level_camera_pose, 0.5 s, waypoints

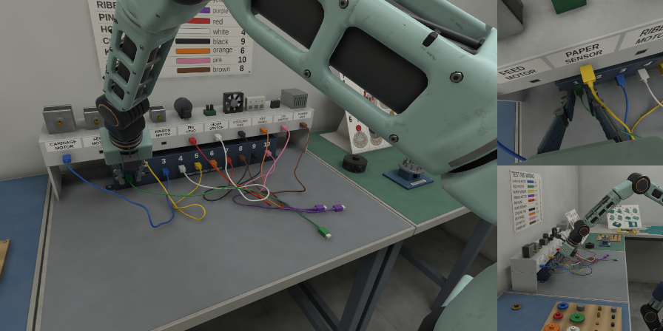R -282 407 646, -25 83 49, 89 0 45, 26. Base. Camera 1263, 3 49 87, 100 -6 0
R429602412475583549589500545026 B500500500

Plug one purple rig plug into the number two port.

R429588407
